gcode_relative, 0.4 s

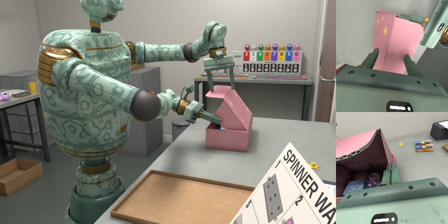R 527 42 116, 95 0 -32, 0 -100 1, 2. L 530 133 222, 15 0 -99, -99 -1 -15, 70. Base. Camera 680 -977 451, -31 91 -28, 95 31 -4

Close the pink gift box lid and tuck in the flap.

T1 G91 G1 X0.0 Y0.0 Z0.0 A0.0 B0.0 C0.0 S0.0
T2 G91 G1 X16.2 Y0.1 Z-38.6 A0.1 B4.9 C-0.2 S61.1
